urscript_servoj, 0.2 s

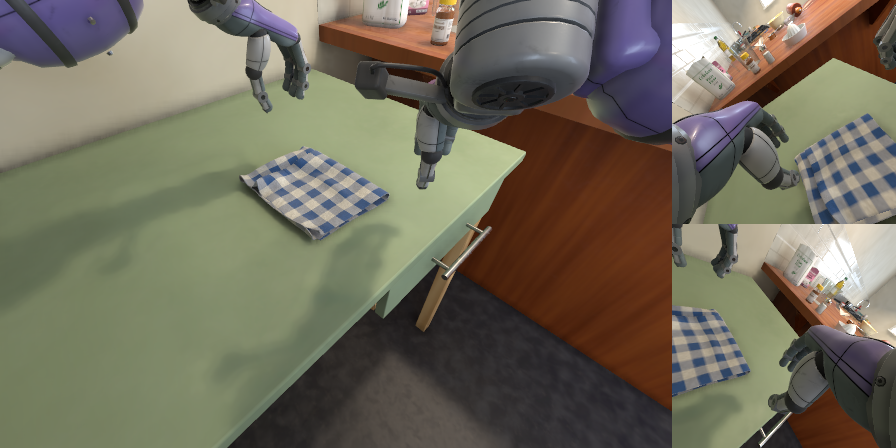R joints 145 37 -97 121 59 -86 92, 546 -72 924, 15 -1 -99, 98 -10 15, 46, tips 15 16 124, 21 77 125, 4 77 125, -12 77 122. L joints 131 39 -78 76 90 -67 -1, 670 139 948, 3 -2 -100, -79 62 -4, 45, tips 15 -17 124, 21 -77 125, 4 -77 125, -13 -78 122. Torso joints 265. Base. Head 6 46. Camera 208 8 1148, 69 7 -72, 10 -100 0
servoj([2.5260, 0.6437, -1.6935, 2.1136, 1.0310, -1.5009, 1.6001]) # right
rq_move(134) # right
set_thumb([0.015, 0.016, 0.124]) # right
set_index([0.021, 0.077, 0.125]) # right
set_middle([0.004, 0.077, 0.125]) # right
set_ring([-0.012, 0.077, 0.122]) # right
servoj([2.2866, 0.6763, -1.3561, 1.3262, 1.5762, -1.1609, -0.0109]) # left
rq_move(135) # left
set_thumb([0.015, -0.017, 0.124]) # left
set_index([0.021, -0.077, 0.125]) # left
set_middle([0.004, -0.077, 0.125]) # left
set_ring([-0.013, -0.078, 0.122]) # left
set_torso([0.265])
set_base([0.000, 0.000, 0.0000])
set_head([0.0999, 0.8005])

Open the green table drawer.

servoj([2.5011, 0.7826, -1.7156, 2.2070, 0.9337, -1.3809, 1.4991]) # right
rq_move(137) # right
set_thumb([0.015, 0.017, 0.124]) # right
set_index([0.021, 0.076, 0.125]) # right
set_middle([0.004, 0.076, 0.125]) # right
set_ring([-0.012, 0.078, 0.122]) # right
servoj([2.2854, 0.6761, -1.3567, 1.3259, 1.5756, -1.1602, -0.0110]) # left
rq_move(134) # left
set_thumb([0.015, -0.016, 0.124]) # left
set_index([0.021, -0.076, 0.125]) # left
set_middle([0.004, -0.076, 0.125]) # left
set_head([0.0972, 0.7999])
